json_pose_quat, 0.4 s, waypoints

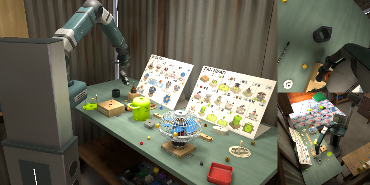R 629 -131 123, -26 -40 -88, 78 45 -44, 19, tips 19 6 124, 20 39 115, 5 40 64. Base. Camera -836 -598 615, 91 24 -33, 26 -97 0
{"arm": {"position": [0.629, -0.131, 0.123], "rotation": [0.020, -0.463, -0.851, 0.248], "gripper": 0.019, "thumb": [0.019, 0.006, 0.124], "index": [0.020, 0.039, 0.115], "middle": [0.005, 0.040, 0.064]}, "base": [0.000, 0.000, 0.000]}

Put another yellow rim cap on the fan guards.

{"arm": {"position": [0.651, -0.110, 0.047], "rotation": [-0.013, -0.379, -0.887, 0.264], "index": [0.020, 0.040, 0.115]}}
